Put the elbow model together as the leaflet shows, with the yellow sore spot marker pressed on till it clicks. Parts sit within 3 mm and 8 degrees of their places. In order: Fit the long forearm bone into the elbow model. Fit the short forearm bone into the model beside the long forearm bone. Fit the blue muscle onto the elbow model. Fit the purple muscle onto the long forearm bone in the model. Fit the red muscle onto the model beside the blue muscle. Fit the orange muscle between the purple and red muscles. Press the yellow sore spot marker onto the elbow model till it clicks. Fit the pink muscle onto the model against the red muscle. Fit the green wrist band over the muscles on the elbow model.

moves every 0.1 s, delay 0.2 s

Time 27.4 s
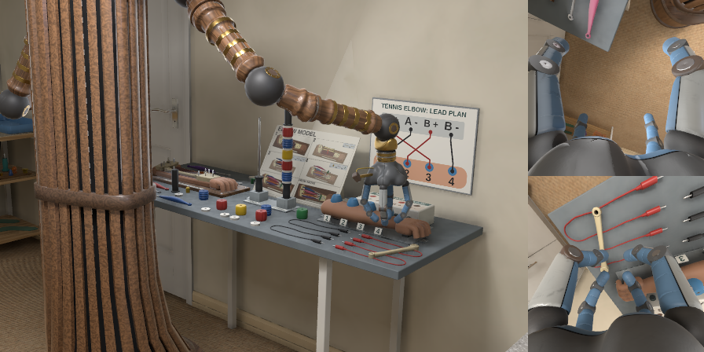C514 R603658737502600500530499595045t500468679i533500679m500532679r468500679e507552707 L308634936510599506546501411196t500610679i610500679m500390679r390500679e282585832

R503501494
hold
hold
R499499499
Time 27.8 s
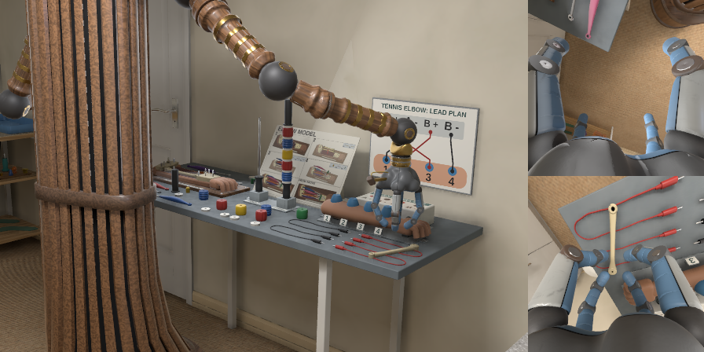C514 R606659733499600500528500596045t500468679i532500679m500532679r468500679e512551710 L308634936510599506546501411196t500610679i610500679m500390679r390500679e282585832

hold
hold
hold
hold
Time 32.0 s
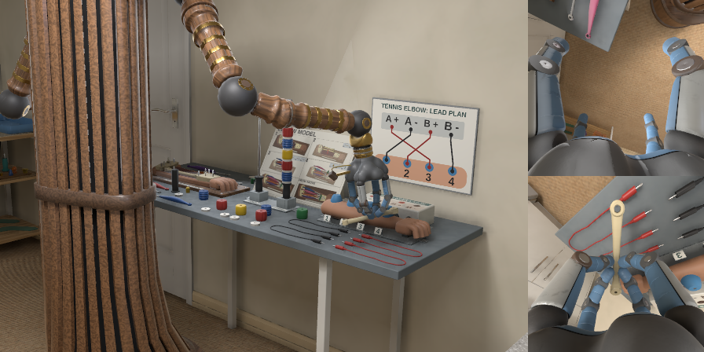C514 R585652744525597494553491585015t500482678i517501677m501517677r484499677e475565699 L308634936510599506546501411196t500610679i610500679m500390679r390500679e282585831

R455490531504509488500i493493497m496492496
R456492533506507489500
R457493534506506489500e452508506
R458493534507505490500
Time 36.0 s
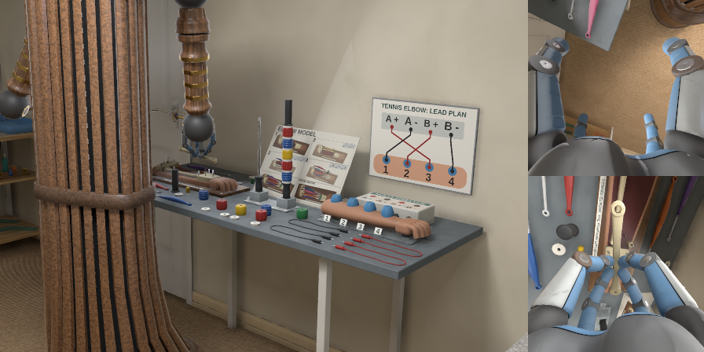C514 R436646923499596527597494524015t500483678i517501677m500517677r483499677e453594806 L307634936510599506546501411196t500610679i610500679m500390679r390500679e282585831

R481509534489508502500
R483511530491508501500
R485513527492507500500
R487518522494506500500
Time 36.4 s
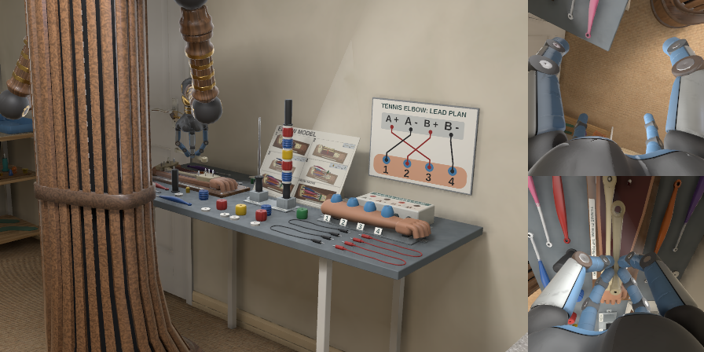C514 R427650940500600509599499511015t500483678i517501677m500517677r483499677e453582835 L307634936510599506546501411196t500610679i610500679m500390679r390500679e282585831

R490524516496505501500
R495520509498503501500
R499508502
hold
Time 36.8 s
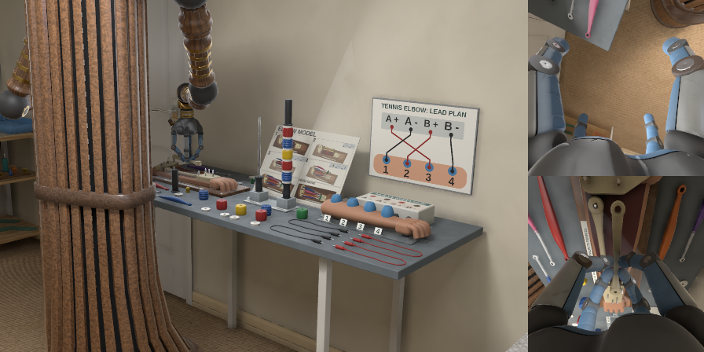C514 R422659949500600499600500502015t500483678i517501677m500517677r483499677e447570850 L307634936510599506546501411196t500610679i610500679m500390679r390500679e282585831

hold
hold
R500499499501500500500
R500500499
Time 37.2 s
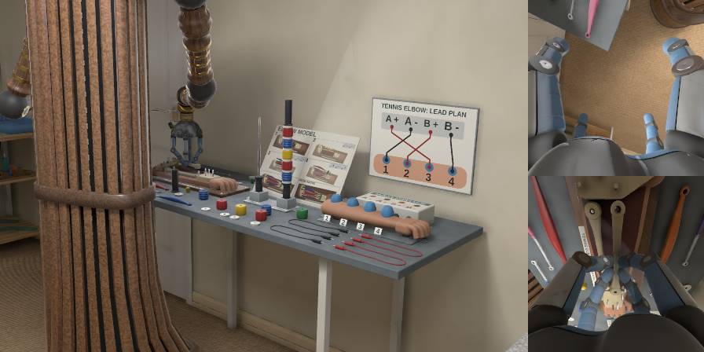C514 R422660949500600499600500502015t500483678i517501677m500517677r483499677e447570850 L307634936510599506546501411196t500610679i610500679m500390679r390500679e282585831

R501501499500498499500
R501503499499497499500
R501506499
R501509498
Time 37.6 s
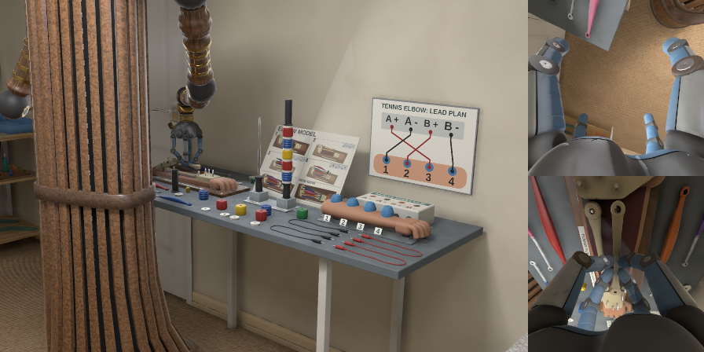C514 R422661950501600499600499504015t500483678i517501677m500517677r483499677e447569851 L307634936510599506546501411196t500610679i610500679m500390679r390500679e282585831

R501511498
R500511499500500500500
R500511499
R500510499
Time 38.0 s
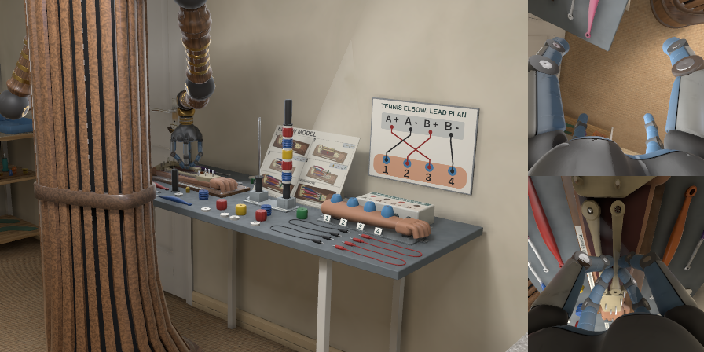C514 R422666949501600498600499504015t500483678i517501677m500517677r483499677e445568852 L307634936510599506546501411196t500610679i610500679m500390679r390500679e282585831

hold
hold
hold
Rt500505497i496496498m496494497r505504498
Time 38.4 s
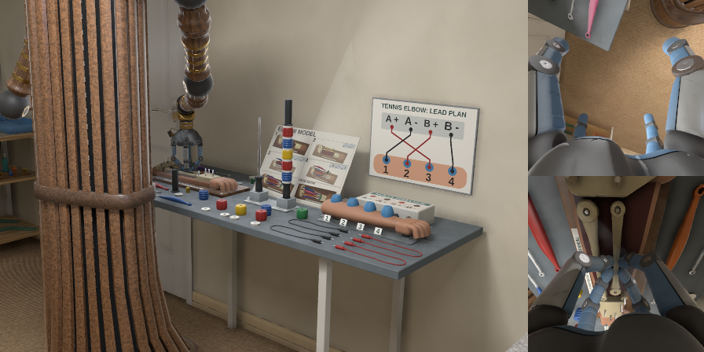C514 R422669950501600498600499504015t500483678i517501677m500517677r483499677e444566854 L307634936510599506546501411196t500610679i610500679m500390679r390500679e282585831

Rt500501499i499499499m499499499r501501499
Rt500499500i501500500m500501500r499500500
Rt500499500i502499500m500501500r498500500
Rt500498500i502499500m499502500r498501500
Rt500497500i503499500m499503500r497501500
R501500498t500491501i509498501m499508501r492501501
Rt500486501i515498502m499514501r485501501
Rt500485501i511499502r488501501
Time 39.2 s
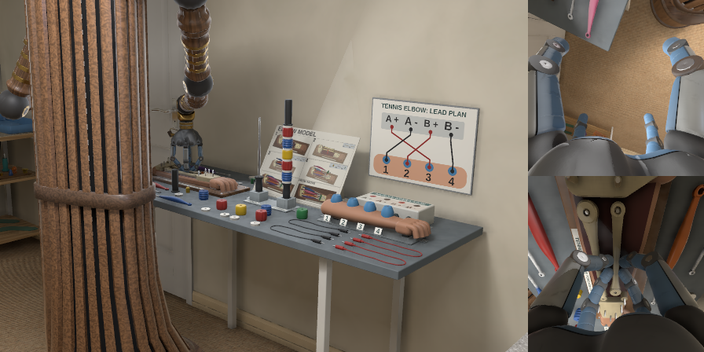C514 R422669950501600498600499504021t500480678i520502677m500520677r480499677e444567854 L307634936510599506546501411196t500610679i610500679m500390679r390500679e282585831

Rt500487501m500506501
R500496497r494500502
R499485496500499500500t500497501i498500499m500497499r499500500
R499473494500494500500t500508498i487500494m500487494r512500495
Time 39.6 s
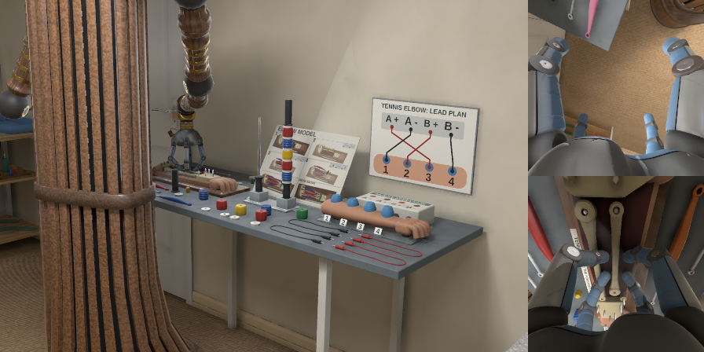C514 R423669950501600499600499504045t500468677i531500678m500532679r470500677e445567853 L307634936510599506546501411196t500610679i610500679m500390679r390500679e282585831

R501465489500482500500t500520492i474500486m500474486r526500487
R503464483499469501500t500525487i467500480m500468480r533500480
R504472477499461501500t500493504i513500506m500513506r488500506
R503482474499458500500t500484509e518513483
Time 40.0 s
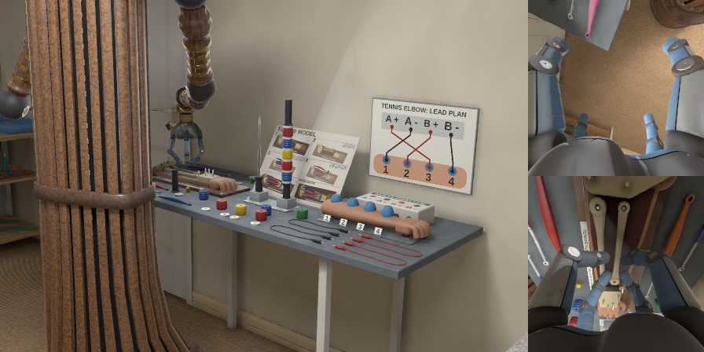C514 R422657947501600499597499523015t500479672i513500669m500514670r486500670e450574846 L307634936510599506546501411196t500610679i610500679m500390679r390500679e282585831

R502488470499456500500
R503491467499455501500
R502493462499456501500
R502494457499456500500
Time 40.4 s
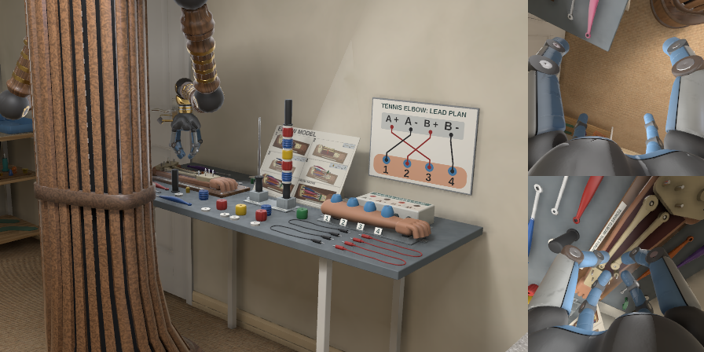C514 R423650937501600500570499571041t500469678i529500678m500530678r471500678e456579838 L307634936510599506546501411196t500610679i610500679m500390679r390500679e282586831

R501495452499456500500
R500497449499456500500
R500500449499457500500
R499501451499458500500
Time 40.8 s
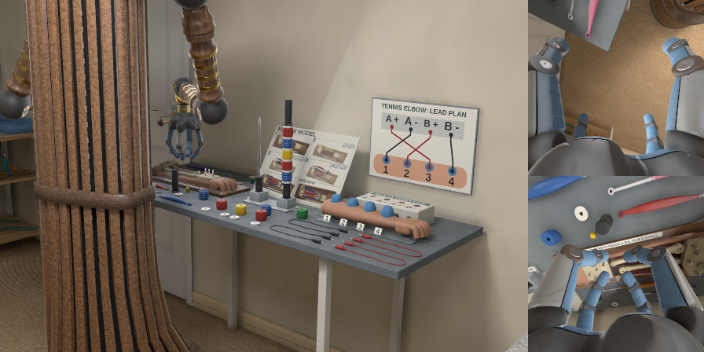C514 R423647916500600501501499600044t500468679i531500678m500532679r468500679e459591816 L307634936510599506546501411196t500610679i610500679m500390679r390500679e282586831

R498503456499460499500e492511463
R497505460499461499500
R497506463499463499500
R497507466499465499500
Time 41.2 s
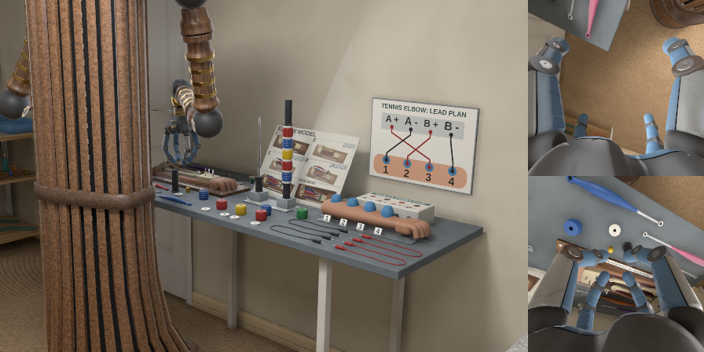C514 R421648897500600501442499582044t500468679i531500678m500532679r468500679e454597797 L307634936510599506546501411196t500610679i610500679m500390679r390500679e282585831

R497508468499466499500
R498509469500466500500
R499511468500466500500e469500464
R499514470500469499500e477498467
